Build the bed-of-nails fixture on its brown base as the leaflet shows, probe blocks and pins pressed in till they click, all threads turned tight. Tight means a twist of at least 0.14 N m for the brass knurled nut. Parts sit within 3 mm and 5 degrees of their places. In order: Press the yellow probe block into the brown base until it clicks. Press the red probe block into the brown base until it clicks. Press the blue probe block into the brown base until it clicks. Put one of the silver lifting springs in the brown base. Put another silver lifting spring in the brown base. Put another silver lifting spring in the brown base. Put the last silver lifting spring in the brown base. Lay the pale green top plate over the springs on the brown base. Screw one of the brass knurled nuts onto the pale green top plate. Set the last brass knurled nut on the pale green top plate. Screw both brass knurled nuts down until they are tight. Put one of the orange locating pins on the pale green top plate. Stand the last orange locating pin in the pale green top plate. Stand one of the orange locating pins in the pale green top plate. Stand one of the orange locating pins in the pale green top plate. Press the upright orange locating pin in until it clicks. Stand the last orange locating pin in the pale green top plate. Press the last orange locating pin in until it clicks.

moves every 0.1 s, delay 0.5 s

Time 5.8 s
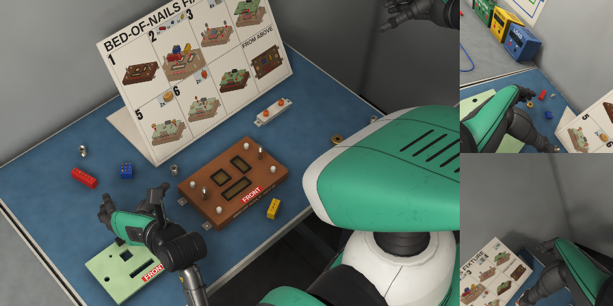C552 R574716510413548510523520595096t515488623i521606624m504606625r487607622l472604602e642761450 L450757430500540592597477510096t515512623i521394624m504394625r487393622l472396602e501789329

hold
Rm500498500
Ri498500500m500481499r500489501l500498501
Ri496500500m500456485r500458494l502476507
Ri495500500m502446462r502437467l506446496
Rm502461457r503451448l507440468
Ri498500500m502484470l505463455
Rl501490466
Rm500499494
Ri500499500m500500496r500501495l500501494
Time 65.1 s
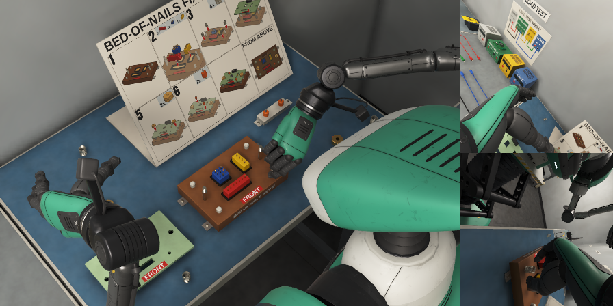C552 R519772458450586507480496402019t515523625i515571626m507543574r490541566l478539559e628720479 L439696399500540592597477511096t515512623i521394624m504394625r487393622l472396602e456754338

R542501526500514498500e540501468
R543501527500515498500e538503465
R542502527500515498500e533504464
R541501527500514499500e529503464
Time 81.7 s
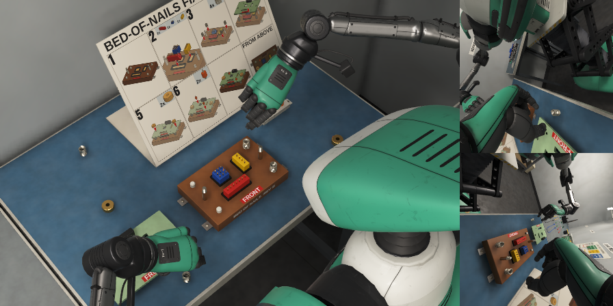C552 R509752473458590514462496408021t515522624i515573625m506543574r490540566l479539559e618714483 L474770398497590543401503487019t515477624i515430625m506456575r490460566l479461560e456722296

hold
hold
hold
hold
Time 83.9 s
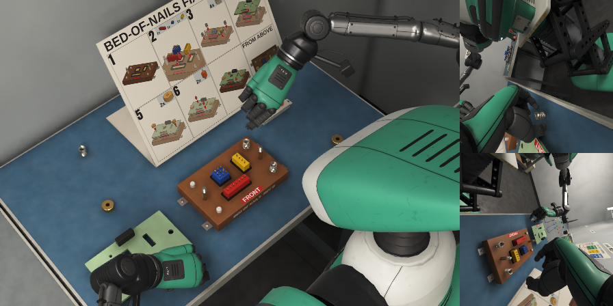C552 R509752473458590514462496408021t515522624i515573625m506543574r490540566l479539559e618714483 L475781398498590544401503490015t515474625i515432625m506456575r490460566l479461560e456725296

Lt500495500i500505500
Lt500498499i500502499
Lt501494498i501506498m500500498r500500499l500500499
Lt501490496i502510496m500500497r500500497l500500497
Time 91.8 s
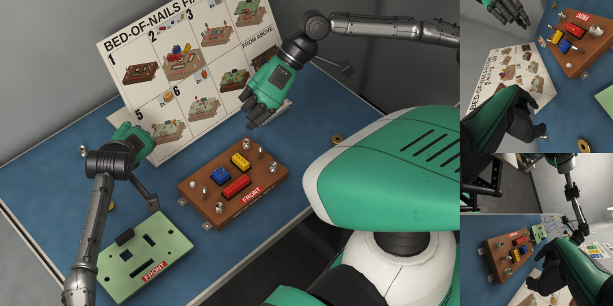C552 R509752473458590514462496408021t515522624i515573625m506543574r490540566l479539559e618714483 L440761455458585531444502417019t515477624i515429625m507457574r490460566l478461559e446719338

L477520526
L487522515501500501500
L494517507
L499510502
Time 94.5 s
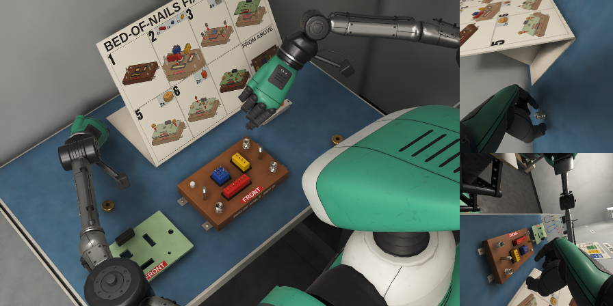C552 R509752473458590514462496408021t515522624i515573625m506543574r490540566l479539559e618714483 L415781476451583525459503409019t515477624i515429625m507457574r490460566l478461559e454730365

Lt500496500i501506500
Lt500496500i501506500
Lt500497499i500504499
Lt501492498i501508497m500500498r500499498l500499498
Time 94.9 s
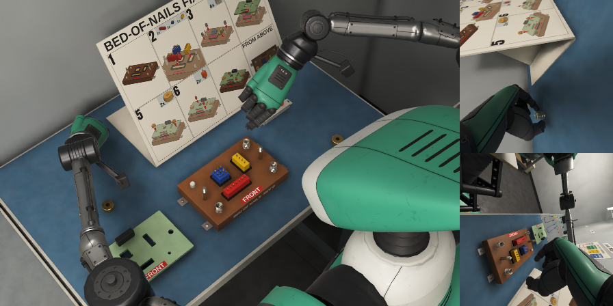C552 R509752473458590514462496408021t515522624i515573625m506543574r490540566l479539559e618714483 L415781476451583525459503409009t515471624i515437626m507457574r490460566l478461559e454730365

Lt501488496i501511495m500500497r500500497l501500497
Li502510496m500500497r500500497l501499497
Lt501486496i502511496m500500497r500500497l501499497
Lm500500497r500500497
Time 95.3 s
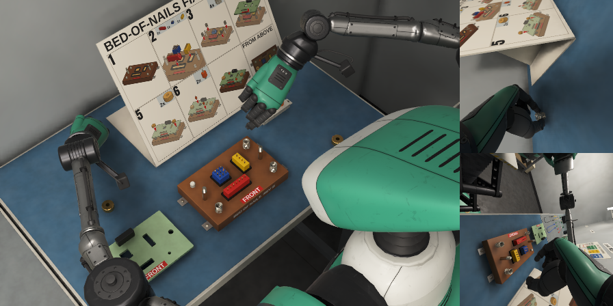C552 R509752473458590514462496408021t515522624i515573625m506543574r490540566l479539559e618714483 L415781476451583525459503409004t515469625i516441627m507457574r490460566l478461559e454730365

Lt502488496m500500497r500500497l500500498
Li502512496m500500497r500500497l500500498
hold
L502493499t502488497m500500497r500499497l500499498
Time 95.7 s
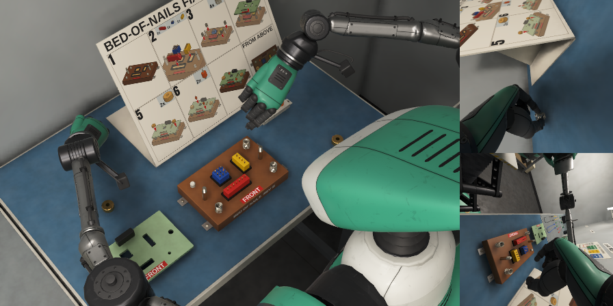C552 R509752473458590514462496408021t515522624i515573625m506543574r490540566l479539559e618714483 L415781476451583525459503409003t515467624i516442625m507457571r490460563l479460556e454730365

L504481496e495487492
L511475487
L523476475m500499498r500499499l500499499
L534483467500503500500
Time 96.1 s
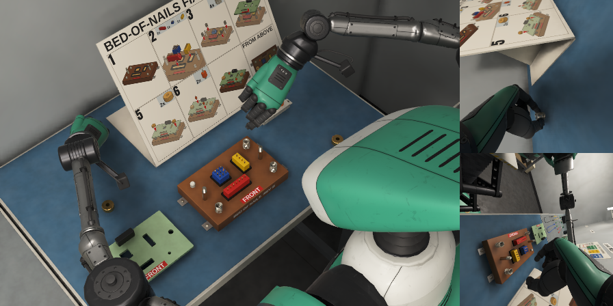C552 R509752473458590514462496408021t515522624i515573625m506543574r490540566l479539559e618714483 L415781476451583525459503409003t515467624i516442625m507456567r490460559l479460553e454730365

L540485467500506500500
L544489472499510499500r499499499e493492465
L546492479499515499500e496494474
L547495484499519499500e498498481
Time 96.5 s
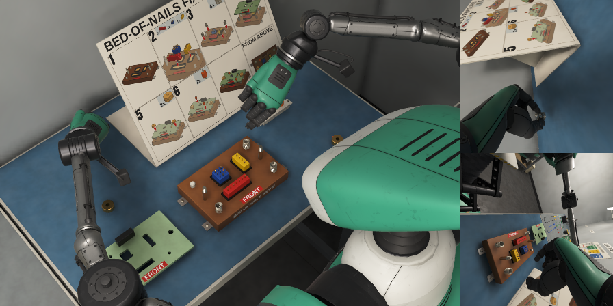C552 R509752473458590514462496408021t515522624i515573625m506543574r490540566l479539559e618714483 L418774472450583525459503409003t515467624i516442625m507456565r490459557l478459552e450724356

L547495487500520499500
L546495487500519499500
L546496487499519500500
L546496488499520500500
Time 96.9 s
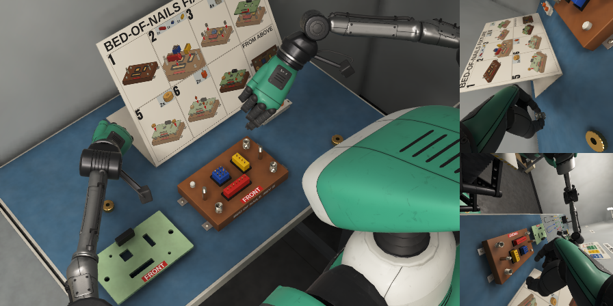C552 R509752473458590514462496408021t515522624i515573625m506543574r490540566l479539559e618714483 L436768459453583530449503414003t515467624i516442625m507455563r490458556l478458551e446721341

L546495489500520499500
L540500490500517499500e500502499
L529509492500513499500
L517514496500508499500
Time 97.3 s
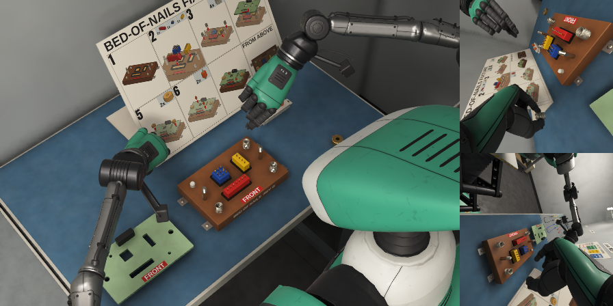C552 R509752473458590514462496408021t515522624i515573625m506543574r490540566l479539559e618714483 L456766453463583542427503431003t515467624i516442625m507455563r489457556l478458551e446722335

L508512498
L502507500500501500500
L500504500
hold
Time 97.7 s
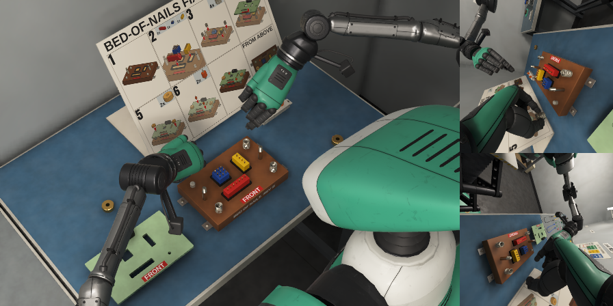C552 R509752473458590514462496408021t515522624i515573625m506543574r490540566l479539559e618714483 L474766449475583550412502452003t515467624i516442625m507455563r489457556l478458551e446723334

hold
L500500500
hold
Lt503487496r500499500
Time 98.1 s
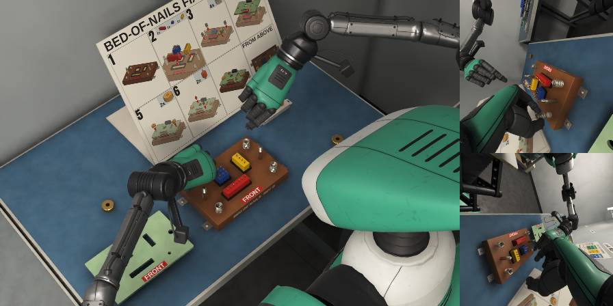C552 R509752473458590514462496408021t515522624i515573625m506543574r490540566l479539559e618714483 L477770448478583551410503457003t515467624i516442625m507455563r489457556l478458551e446725334

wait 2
L501500500499500499500
L501502501498500499500
L501503501
L501504500
